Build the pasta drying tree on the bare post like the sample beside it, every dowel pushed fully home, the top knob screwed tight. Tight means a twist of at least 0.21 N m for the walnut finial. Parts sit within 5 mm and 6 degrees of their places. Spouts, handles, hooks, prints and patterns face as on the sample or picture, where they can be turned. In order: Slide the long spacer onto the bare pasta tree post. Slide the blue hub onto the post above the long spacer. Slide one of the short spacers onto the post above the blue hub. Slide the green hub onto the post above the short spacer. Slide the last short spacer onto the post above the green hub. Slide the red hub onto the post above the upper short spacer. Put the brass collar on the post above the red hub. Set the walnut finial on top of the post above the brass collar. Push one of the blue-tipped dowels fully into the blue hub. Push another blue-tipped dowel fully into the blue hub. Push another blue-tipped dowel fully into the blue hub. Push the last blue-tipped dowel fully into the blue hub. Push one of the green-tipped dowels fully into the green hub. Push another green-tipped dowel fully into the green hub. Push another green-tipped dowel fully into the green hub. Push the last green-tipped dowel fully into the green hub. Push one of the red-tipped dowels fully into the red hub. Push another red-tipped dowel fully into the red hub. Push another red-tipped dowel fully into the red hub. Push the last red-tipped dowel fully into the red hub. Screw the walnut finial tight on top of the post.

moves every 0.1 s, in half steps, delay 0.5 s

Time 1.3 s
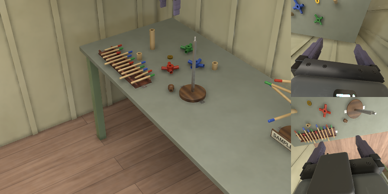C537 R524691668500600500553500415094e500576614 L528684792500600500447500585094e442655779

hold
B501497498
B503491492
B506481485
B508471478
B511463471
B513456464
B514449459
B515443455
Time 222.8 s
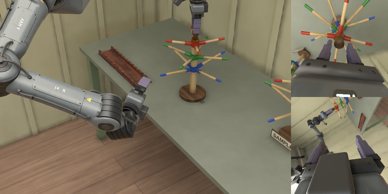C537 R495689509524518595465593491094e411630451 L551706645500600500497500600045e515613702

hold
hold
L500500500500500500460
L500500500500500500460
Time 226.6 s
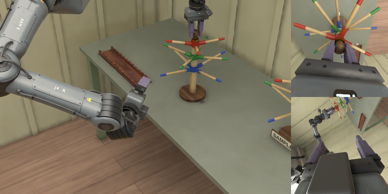C537 R495689509524518595465593491094e411630451 L551711644500600500400500493030e519602697

L500500500500534500500
L500500500500514500500
hold
hold
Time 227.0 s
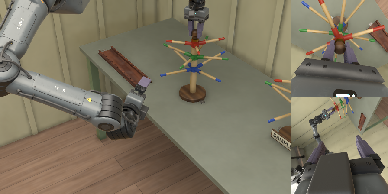C537 R495689509524518595465593491094e411630451 L551711644500600500425500567030e520599696

L500500500500500500515
hold
hold
hold
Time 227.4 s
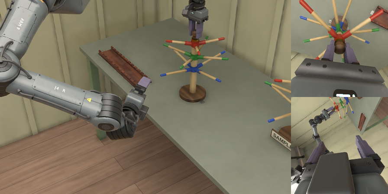C537 R495689509524518595465593491094e411630451 L551711644500600500433500574030e520599695

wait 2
L500500500500496500500
L500500500500482500500
L500500500500464500500
L500500500500434500500
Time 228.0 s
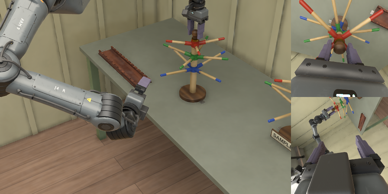C537 R495689509524518595465593491094e411630451 L551711644500600500433500574045e520599695

L500500500500408500500
L500500500500396500500
L500500500500392500500
L500500500500390500500
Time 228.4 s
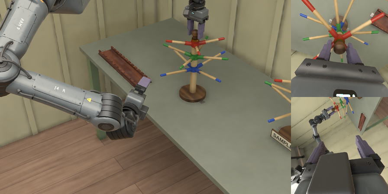C537 R495689509524518595465593491094e411630451 L552711644500600500419500559045e520600696

L500500500500390500500e496514507
L500500500500390500500
L501500499500390500500
L500502500500390500500
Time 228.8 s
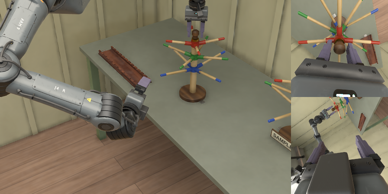C537 R495689509524518595465593491094e411630451 L552711644500600500402500483045e518604698

L500500500501390499500e497512503
Re499504501 L499500501500390500500
L500500500500390500500
L499502501500390500500e499514501
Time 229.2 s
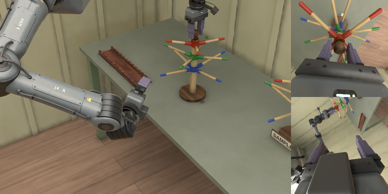C537 R495689509524518595465593491094e411630451 L552711644500600500439500421045e517608700

L501500499500390500500
L500500500500390500500
L500500500500390500500
L500500500500390500500
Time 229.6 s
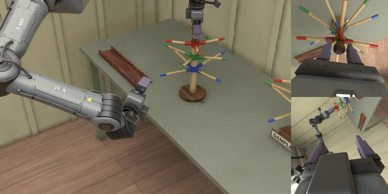C537 R495689509524518595465593491094e411630451 L551711644500600500519500402045e516612701

L500500500500390500500e497506503
L500500500500390500500
L500500500500390500500e503494497
L500500500500390500500
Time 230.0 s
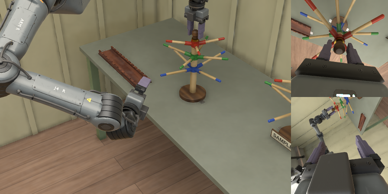C537 R495689509524518595465593491094e411630451 L552711644500600500586500449045e515615702

L501498499500390500500
L500500500499388501500e501496499
L500500500500390500500
L500500500500394500500e500502500
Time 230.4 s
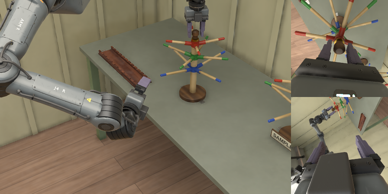C537 R495689509524518595465593491094e411630451 L551711644500600500595500531045e515616702

L499502499500400500500
L500500500500422500500
L500500500500450500500
L500500500500476500500
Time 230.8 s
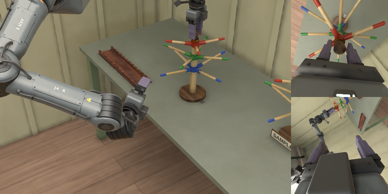C537 R495689509524518595465593491094e411630451 L552711644500600500540500592045e515616702

L500500500
hold
hold
L500500500500500500460
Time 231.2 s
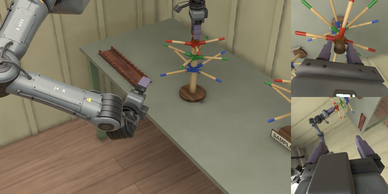C537 R495689509524518595465593491094e411630451 L552711644500600500480500598045e515618702

L500500500500500500460
L500500500500500500460
hold
hold
L500500500500500500462
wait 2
L500500500500510500500
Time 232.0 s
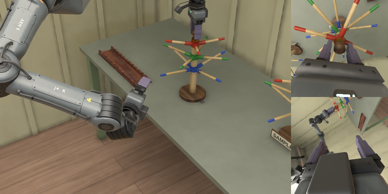C537 R495689509524518595465593491094e411630451 L552711644500600500479500598038e515618702

L500500500500526500500
L500500500500550500500
L500500500500580500500e504486496
L500500500500600500500
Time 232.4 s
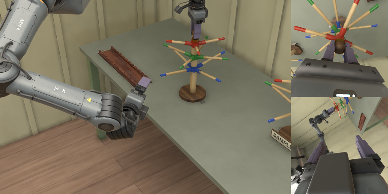C537 R495689509524518595465593491094e411630451 L552711644500600500480500598030e515618702

L500500500500608500500
L500500500500608500500
L500500500500610500500e504480499
L500500500500610500500
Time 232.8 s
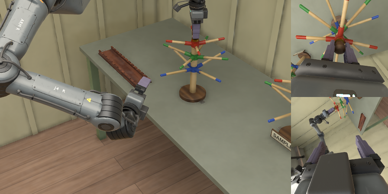C537 R495689509524518595465593491094e411630451 L552711644500600500518500598030e515617702

L500500500500610500500
L500500500500610500500
L500500500500610500500e504482496
L500500500500610500500
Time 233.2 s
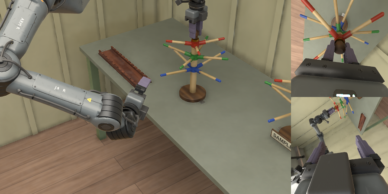C537 R495689509524518595465593491094e411630451 L552711644500600500585500553030e516613701

L500500500500610500500
L500500500500610500500e506482492
L500500500500612500500
L501500501500612500500
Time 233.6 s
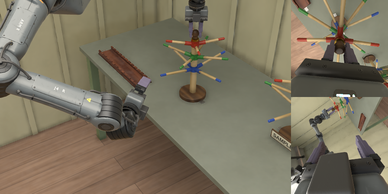C537 R495689509524518595465593491094e410631451 L551711644500600500596500472030e517610700

L501500501500610500500e504482493
L500500500500610500500
L501500499500610500500
L501500499500610500500
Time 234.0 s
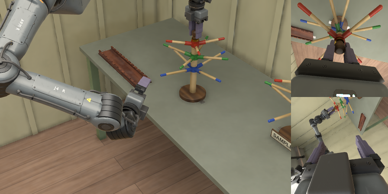C537 R495689509524518595465593491094e411630451 L551711644500600500542500409030e518606699

L501500499500610500500e501498499
L501500499500610500500
L501500499500610500500e500502503
L501500499500610500500
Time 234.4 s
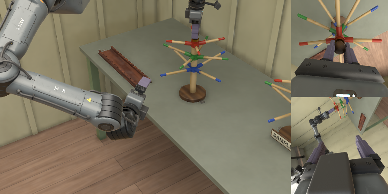C537 R495689509524518595465593491094e411630451 L551711644500600500461500408030e519603698

L501500499500610500500e500506500
L501500499500610500500
L501500499500608500500
L501500499500590500500
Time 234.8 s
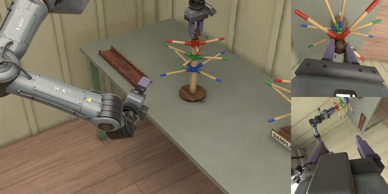C537 R495689509524518595465593491094e411630451 L551711644500600500405500469030e519602697

L500500500500562500500
L500500500500536500500
L500500500500516500500
hold
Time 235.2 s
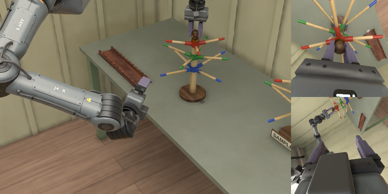C537 R495689509524518595465593491094e411630451 L552711644500600500413500549030e519602697

hold
L500500500500498500515
hold
hold
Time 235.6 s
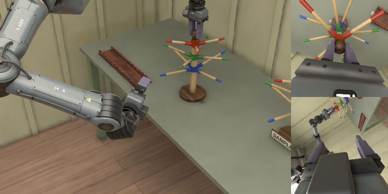C537 R495689509524518595465593491094e411630451 L552712644500600500433500574030e519600696

hold
hold
hold
L500500500500498500500
L500500500500484500500
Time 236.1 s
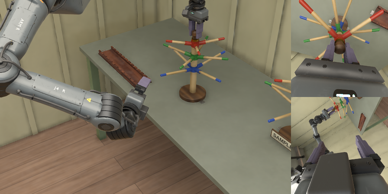C537 R495689509524518595465593491094e411630451 L552711644500600500433500574030e519600696

L500500500500464500500
L500500500500434500500
L500500500500408500500
L500500500500396500500e496514510
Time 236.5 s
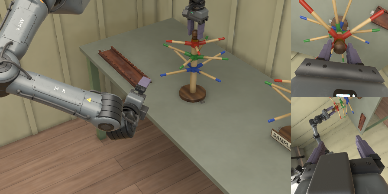C537 R495689509524518595465593491094e411630451 L552711644500600500432500574045e519600696

L500500500500392500500
L500500500500390500500
L500500500500390500500
L500500500500390500500e499514504
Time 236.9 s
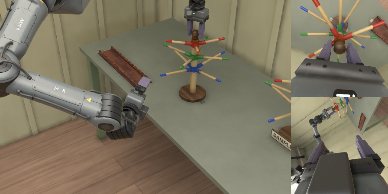C537 R495689509524518595465593491094e411630451 L552711644500600500410500543045e519603697

L500502500500390500500
L500500500500390500500
L500500500500390500500
L500500500501390499500
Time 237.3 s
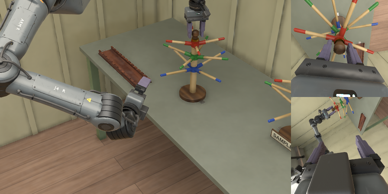C537 R495689509524518595465593491094e411630451 L551711644500600500407500462045e518607699

L500500500500390500500e499510501
L500500500500390500500
L501500501500390500500
L500500500500390500500
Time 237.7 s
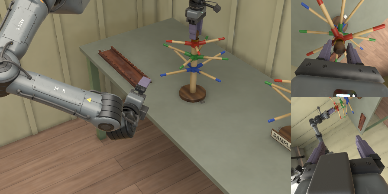C537 R495689509524518595465593491094e411630451 L551711644500600500467500406045e517611701

L500500500500390500500
L500500500500390500500e499512499
L500500500500390500500
L501500499500390500500e501498499
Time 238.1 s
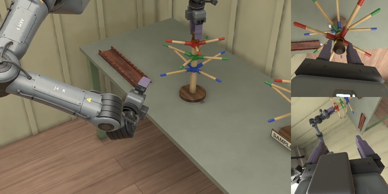C537 R495689509524518595465593491094e411630451 L552711644500600500549500413045e516614701

L500502500500390500500e504494496
L500500500500390500500
L499500499499390501500e501498499
L500500500499390501500e501490501
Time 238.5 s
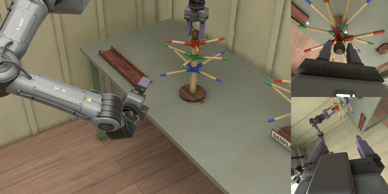C537 R495689509524518595465593491094e411630451 L552711644500600500598500479045e515617702

L500498500500390500500
L499500501500392500500
L500500500500400500500
L500500500500424500500e500506497
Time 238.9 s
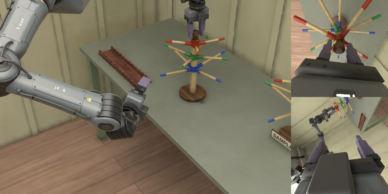C537 R495689509524518595465593491094e411630451 L552712644500600500581500559045e515617702

L501500499500450500500
L500500500500474500500
hold
L500500500
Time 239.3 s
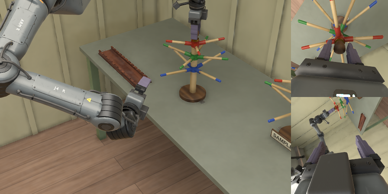C537 R495689509524518595465593491094e411630451 L551712644500600500511500599045e515618702

hold
L500500500500502500460
L500500500500500500460
L500500500500500500460
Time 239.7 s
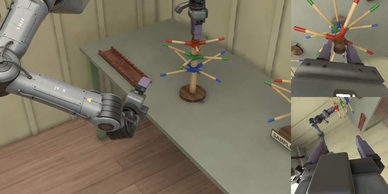C537 R495689509524518595465593491094e411630451 L551711644500600500478500598045e514619702

L500500500500500500460
L500500500500500500469
hold
L500500500500504500500
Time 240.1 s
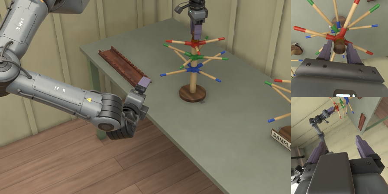C537 R495689509524518595465593491094e411630451 L552712644500600500479500598043e514619702

L500500500500518500500
L500500500500536500500
L500500500500566500500
L500500500500592500500e504484499
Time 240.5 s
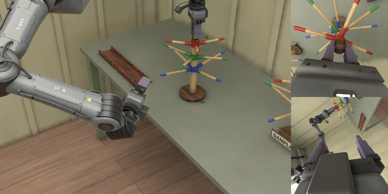C537 R495689509524518595465593491094e411630451 L552712644500600500479500598030e514619702

L500500500500604500500
L500500500500608500500
L500500500500610500500
L500500500500610500500e506482494
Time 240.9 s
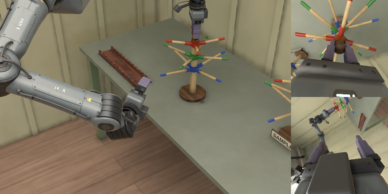C537 R495689509524518595465593491094e411630451 L552712644500600500509500600030e515618702

L500500500500610500500
L500500500500610500500
L500500500500610500500
L501500501500610500500e504482496
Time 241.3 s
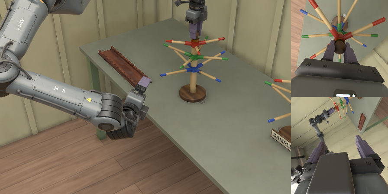C537 R495689509524518595465593491094e411630451 L552712644500600500578500562030e516615701

L501500501500610500500
L501500501500610500500
L501500501500612500500e507482493
L501500501500612500500
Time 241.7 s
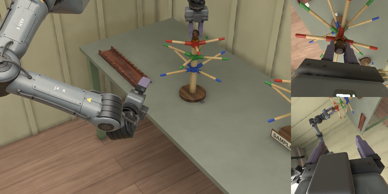C537 R495689509524518595465593491094e411630451 L551712644500600500598500483030e516612701

L501500501500610500500
L503500500500610500500e506482492
L503500500500610500500
L501500499500610500500
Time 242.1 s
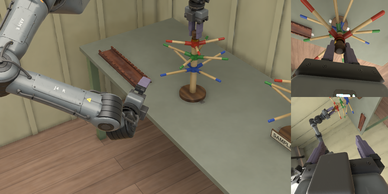C537 R495689509524518595465593491094e411630451 L551712644500600500552500414030e517608699

L501500499500610500500
L501500499500610500500e503494494
L501500499500610500500
L501500499500610500500e500506500
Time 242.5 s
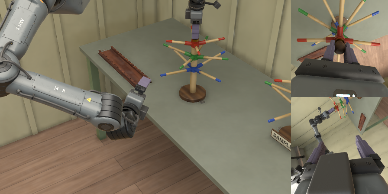C537 R495689509524518595465593491094e411630451 L551712644500600500461500408030e518604698

L501500499500610500500
L501500499500610500500e500500503
L501500499500608500500
L501500499500602500500
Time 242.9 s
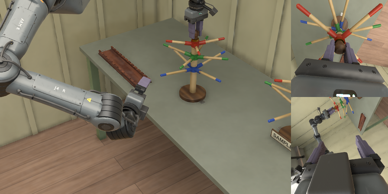C537 R495689509524518595465593491094e411630451 L551712644500600500409500459030e519602697

L501500499500578500500
L500500500500550500500
L500500500500524500500
hold
